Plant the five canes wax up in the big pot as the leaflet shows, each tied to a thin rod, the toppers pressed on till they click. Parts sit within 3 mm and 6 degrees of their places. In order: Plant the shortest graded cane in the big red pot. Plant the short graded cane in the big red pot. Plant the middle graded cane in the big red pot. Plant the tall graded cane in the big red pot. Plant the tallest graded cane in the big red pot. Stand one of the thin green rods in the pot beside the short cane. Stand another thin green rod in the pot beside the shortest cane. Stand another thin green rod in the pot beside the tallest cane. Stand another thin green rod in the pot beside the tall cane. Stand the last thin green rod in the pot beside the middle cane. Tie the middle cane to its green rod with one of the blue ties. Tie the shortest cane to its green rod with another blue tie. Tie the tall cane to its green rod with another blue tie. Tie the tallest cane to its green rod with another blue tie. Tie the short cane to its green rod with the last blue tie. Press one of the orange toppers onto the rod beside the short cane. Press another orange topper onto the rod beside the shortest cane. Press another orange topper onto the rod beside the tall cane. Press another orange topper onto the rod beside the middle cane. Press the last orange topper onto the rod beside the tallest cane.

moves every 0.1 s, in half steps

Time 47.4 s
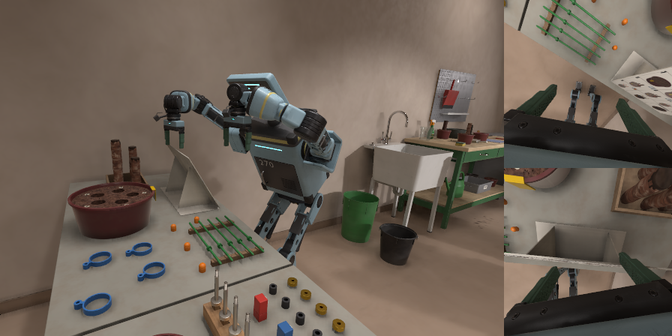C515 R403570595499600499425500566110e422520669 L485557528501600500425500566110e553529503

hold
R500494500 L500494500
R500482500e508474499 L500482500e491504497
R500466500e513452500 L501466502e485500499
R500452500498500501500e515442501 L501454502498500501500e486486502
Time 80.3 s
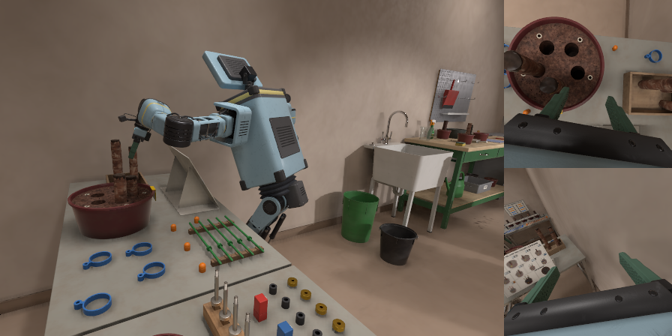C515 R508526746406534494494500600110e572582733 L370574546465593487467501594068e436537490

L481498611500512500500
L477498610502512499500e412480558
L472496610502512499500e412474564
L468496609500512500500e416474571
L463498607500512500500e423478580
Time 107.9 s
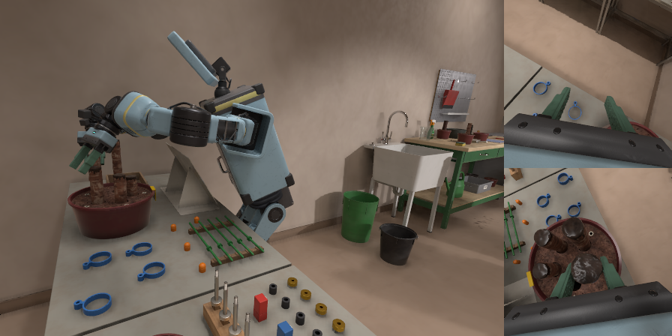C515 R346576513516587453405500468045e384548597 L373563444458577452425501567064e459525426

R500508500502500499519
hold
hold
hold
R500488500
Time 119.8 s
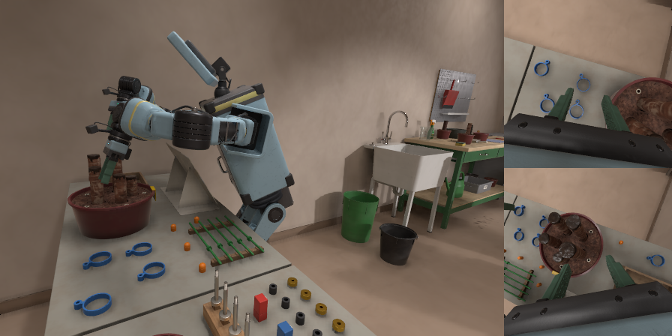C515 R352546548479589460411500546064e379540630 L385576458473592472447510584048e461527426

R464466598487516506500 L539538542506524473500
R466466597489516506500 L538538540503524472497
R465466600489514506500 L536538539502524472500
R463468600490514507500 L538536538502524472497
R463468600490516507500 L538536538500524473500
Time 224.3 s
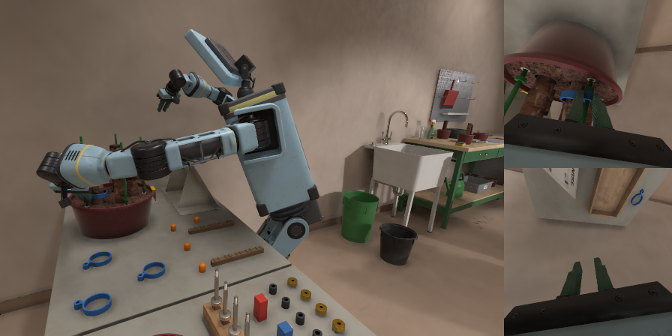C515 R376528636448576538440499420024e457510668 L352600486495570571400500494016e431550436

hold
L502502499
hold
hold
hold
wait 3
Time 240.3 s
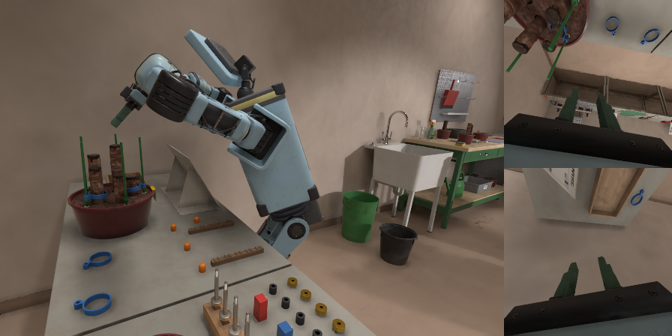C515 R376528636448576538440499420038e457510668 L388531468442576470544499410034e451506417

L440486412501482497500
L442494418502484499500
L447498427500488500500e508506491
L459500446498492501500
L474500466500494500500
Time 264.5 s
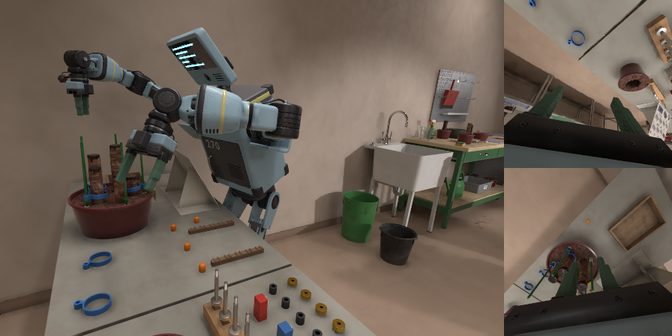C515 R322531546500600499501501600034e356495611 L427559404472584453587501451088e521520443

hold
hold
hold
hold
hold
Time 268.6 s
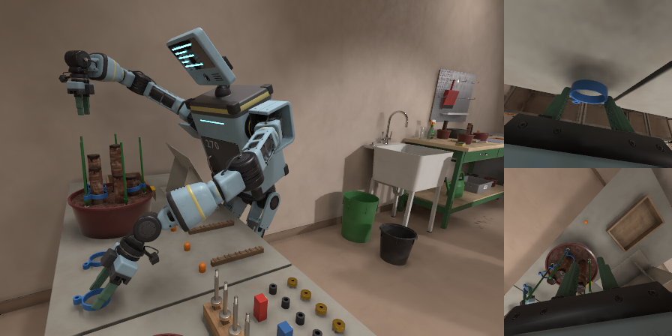C515 R322530547500600499502501600034e356495614 L403632398445577466552499414063e496559448

L500444500
L500452500
L500468500
L500484500
hold
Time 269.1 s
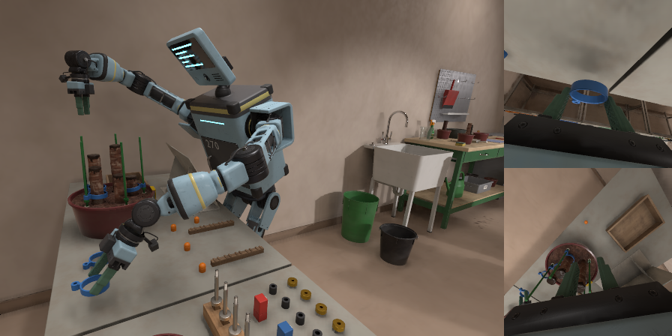C515 R322530547500600499502501600034e356495614 L403623398446577467552499414063e499553445

hold
hold
L509500522500504500500
L520500548500510500500
L532500574501518502500
L541500594503524501500
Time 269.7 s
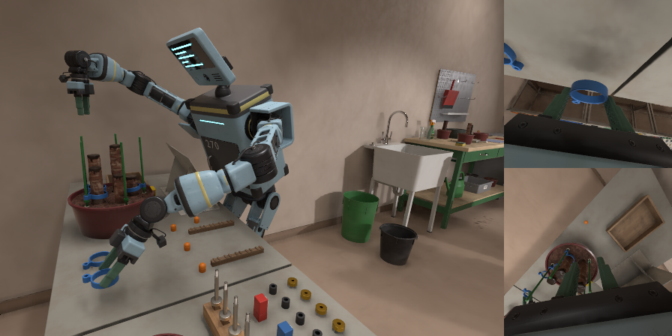C515 R321530547500600499502501600034e356495614 L406623405444577469547499412063e507551443

L546502605502526499500e573488493
L547500607500526500500e568488497
L548500609500526500500e565494500
L548502609502526499500e558500502
L546502609502526499500e552500504
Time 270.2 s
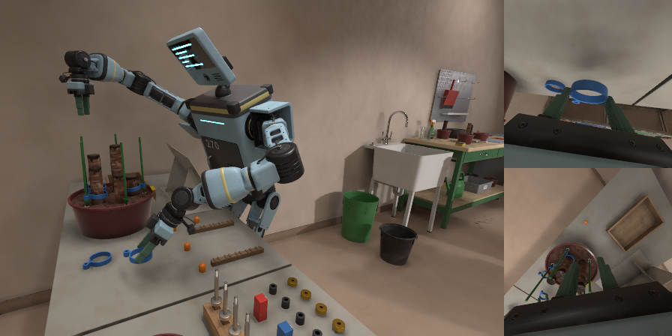C515 R322531547500600499502501600034e356495614 L420622435438577485524500403063e525550443

L544502610502526499500e546500506
L538502612502526499500e538504507
L531502614502528499500e527508506
L521502617500528500500e509510503
L513502618500528500500e494512502
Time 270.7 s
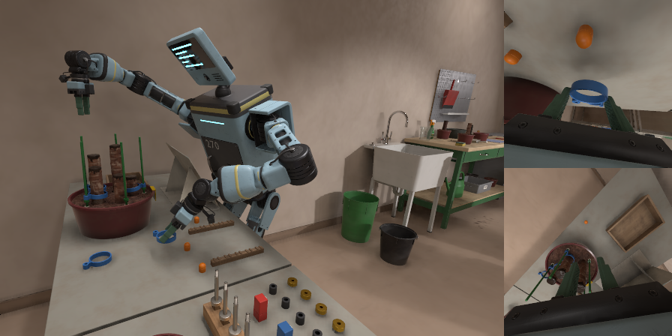C515 R322530547500600499502501600034e356495614 L430622465436577500499500400063e534551444

L502504617502528499500e477518499
L491504616502528499500e460522498
L481504617500528500500e443528499
L474502614500526500500e432530503
L467504612500526500500e420532507
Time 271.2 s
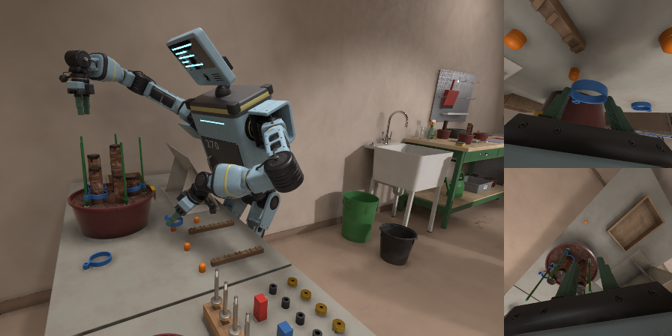C515 R322530547500600499502501600034e356495614 L427623496438577517474500403063e522558444

L464504608500526500500e411530512
L464504608500524500500e407530518
L462504609500524500500e405528524
L462504609500526500500e403524531
L463504607502526499500e405520537
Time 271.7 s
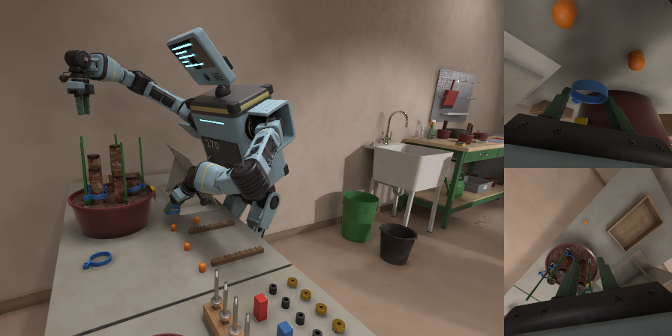C515 R322530547500600499502501600034e356495614 L419624522443577529455500411063e497565450

L467508601502524499500e412520539
L471512587501520502500e425518541
L482522554501512502500
L493528523500506500500
L500522506
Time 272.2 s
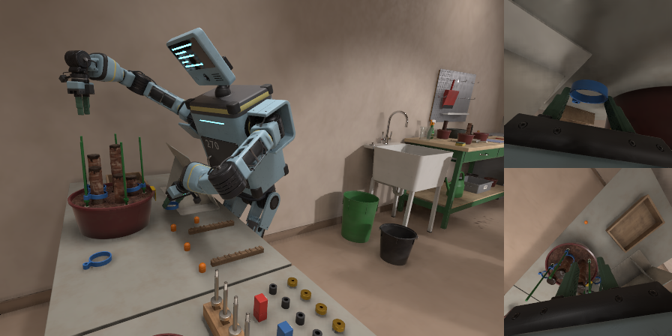C515 R322530547500600499502501600034e356495614 L412629544449576539440501420063e482570459

hold
R500500500
hold
L499502498
L499512498
L500526500
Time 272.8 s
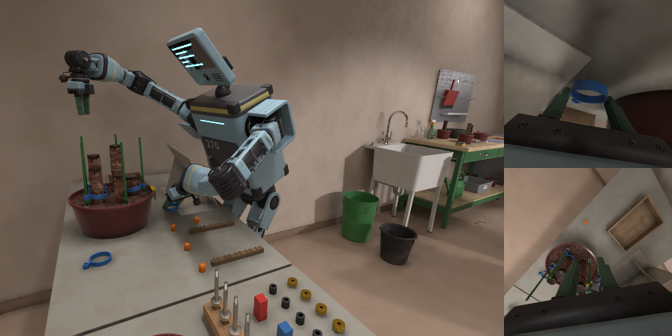C515 R322530547500600499502501600034e356495614 L412631544449576539440501420063e482572459

L501530502
L500528500
L500516500
hold
hold
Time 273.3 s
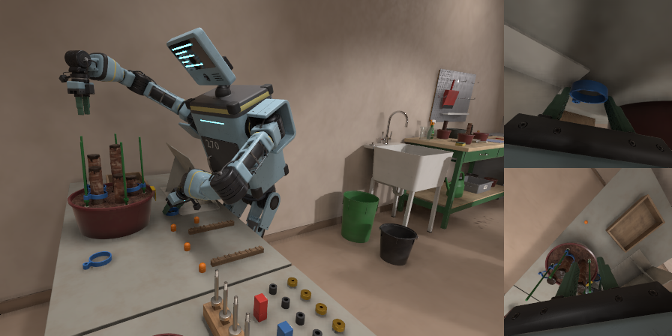C515 R322530547500600499502501600034e356495614 L412635544449576540440501420063e483575461

L502508499498498501525
hold
hold
hold
R508508504499502498500 L498488501
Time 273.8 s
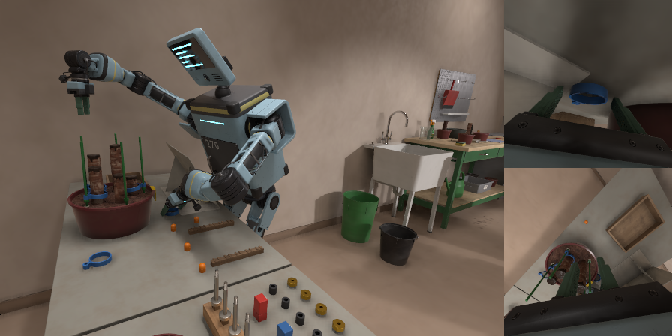C515 R322530547500600499502501600034e356495614 L412636544448576539440500420088e483576461

R523522512500504494500 L500466500e489474491
R542540520500508487500 L504442492
R560556529499512484500 L512422477
R572568534498514480500 L522416457
R576570534498514480500 L533422439e546424447
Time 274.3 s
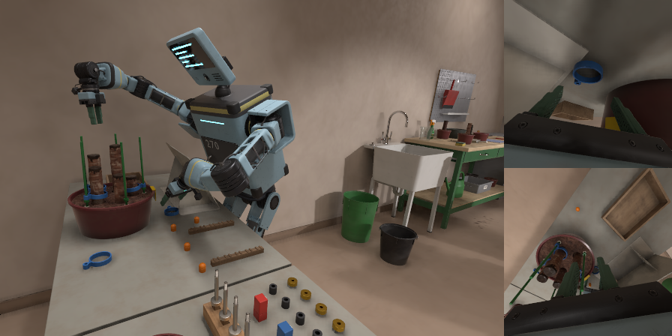C515 R334542553511599498510501599034e354501625 L414621539448576539440500420088e485565454

R578572534499514477500 L541432426e564418446
R579570531497514478500 L544436423e577418452
R578570527497516478500 L542438423
R579572523496516476500e503536547 L542436423
R581574516495516477503 L542436423
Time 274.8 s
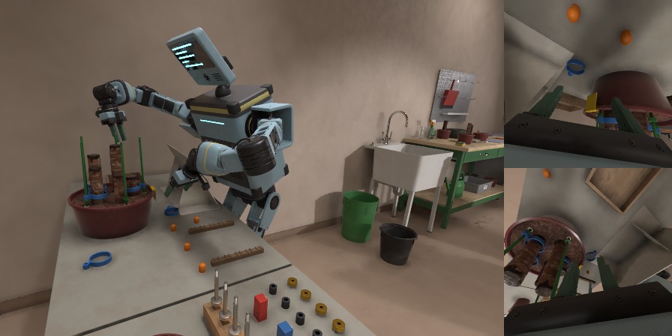C515 R353560559528596493523501597034e354512640 L424605521448576539440500420088e506544442

R581572510493514479500 L542436423
R583572505493514479496 L542436421e601434499
R584572498493516479500 L539436420
R581570491493516479500 L535436419
R579572485493514479500 L532438418
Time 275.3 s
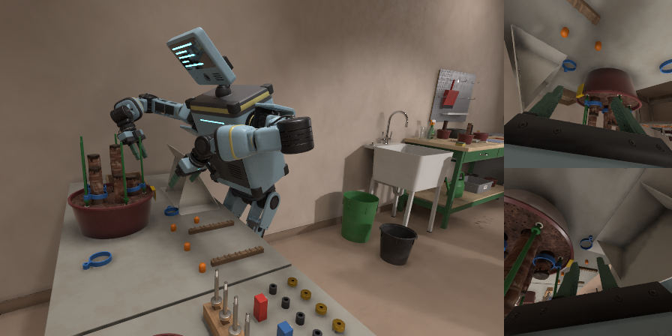C515 R377581560546587481538500593033e354522646 L436586498448576539440500420088e532529442

R580570480491514480500 L527436415
R581570478489516480500 L524434412
R579570477489516480500 L520434412
R577570477490514482500 L516436413
R565574481491512486500e489546472 L512438412
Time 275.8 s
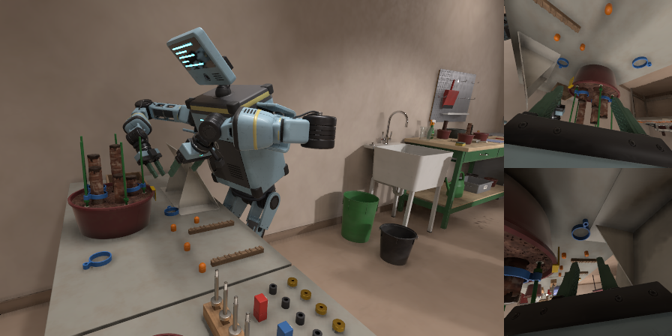C515 R398600554557576467550500587033e352530642 L442568475448576539440500420088e547527446

R546578485493508490500e491554473 L509436411e508482504
R525570492496506493500 L505436412
R509552495 L503436413
R501532497 L503440413
R500514500 L503438411
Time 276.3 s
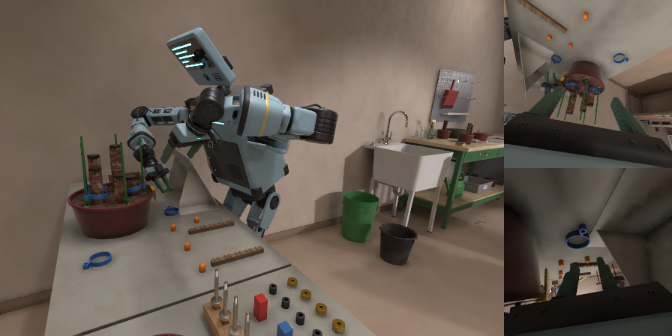C515 R405616552559571462553500584033e350540636 L443551451448576539440500420088e546523446

L503436411
L503436411
L504440415
L502444422
L502454436e457470497
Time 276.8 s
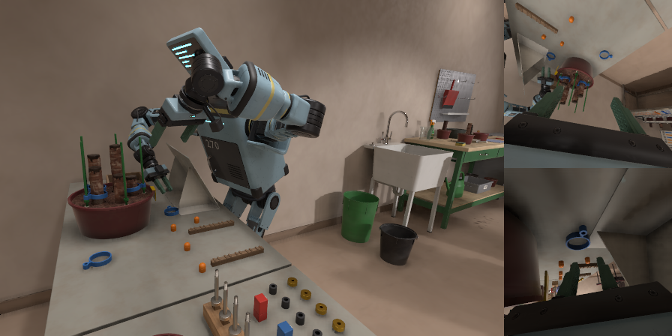C515 R405616552559571462554500584033e350540636 L444536430448576539440500420088e535517444

L500468456
L500482473
hold
hold
hold
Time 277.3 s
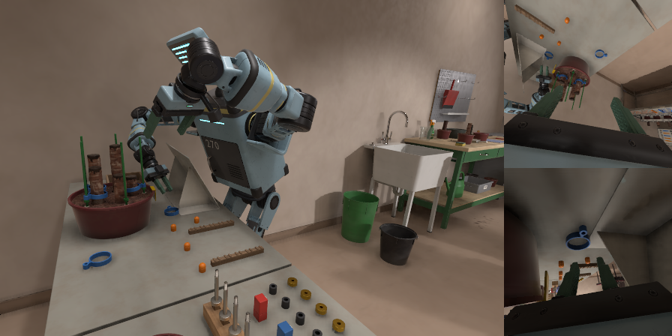C515 R405616552559571462553500584033e350540636 L444530421448576539440500420088e530514444

hold
R502516499
R504534499
R504550499
R504558499500502500500
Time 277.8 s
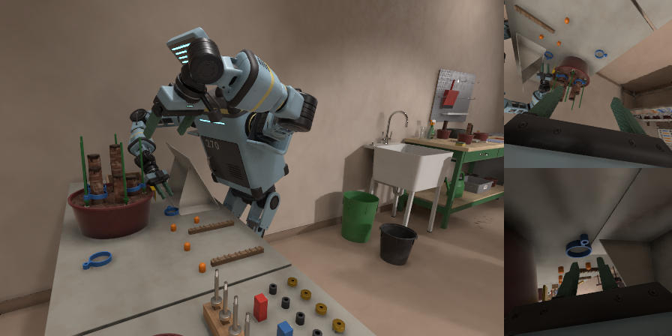C515 R406624552559571462553500585033e350543634 L444530421448576539440500420088e530514444

R503560501
R501556502
R500546500
R500532500e500514487
R500516500e499506492
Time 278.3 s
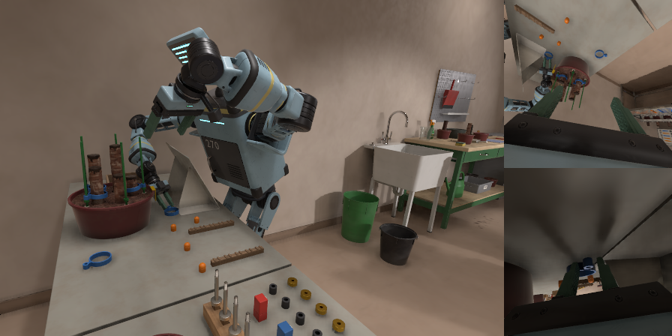C515 R406636552559571462554500584033e350550629 L444530421448576539440500420088e530514444

Re499500498
R500500500
hold
R500500500500500500467
hold
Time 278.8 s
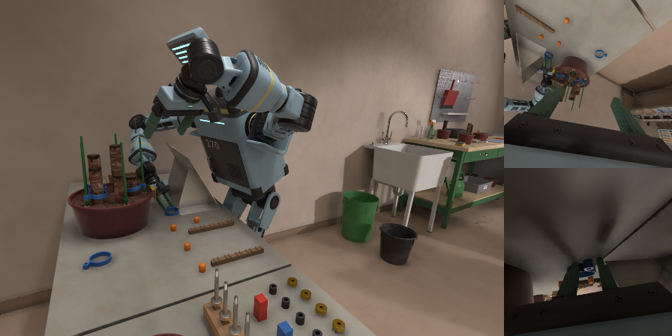C515 R406636552559571462554500584032e350551629 L444530421448576539440500420088e530514444

hold
hold
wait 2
R500492500
R500476500
R500458500
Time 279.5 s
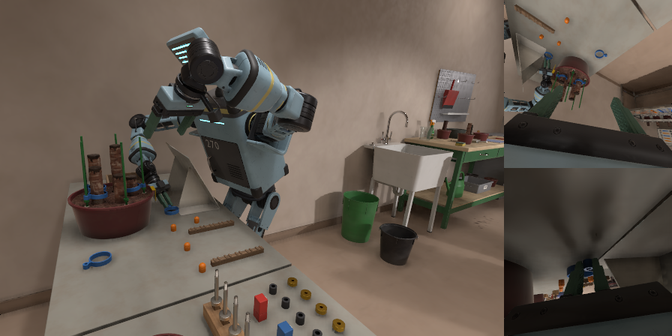C515 R406635552559571462554500584017e350549630 L444530421448576539440500420088e530514444

R500446500
R500448500
R500460500
R500476500
hold
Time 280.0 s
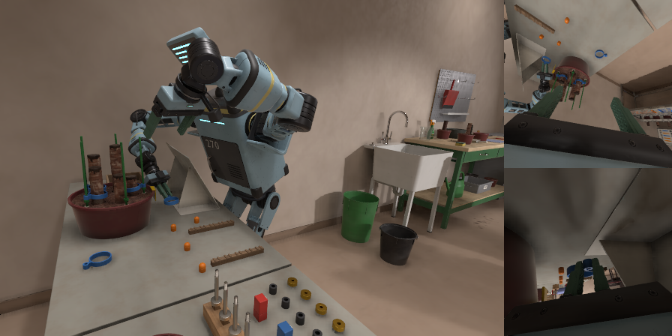C515 R406623552559571462554500584017e350544634 L444530421448576539440500420088e530514444

hold
hold
R490482509498502501500
R480462521498504501500e510476545
R466440536500506500500
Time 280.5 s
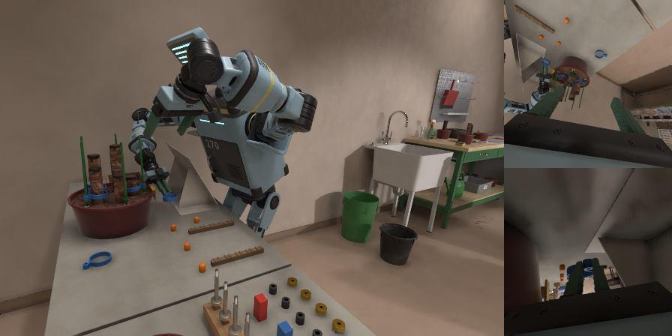C515 R404619554558571460556501583017e351541639 L444530421448576539440500420088e530514444

R456426546502506499500
R451418550500508500500
R453416549500508500500
R451412543500510500500
R450408535500510500500
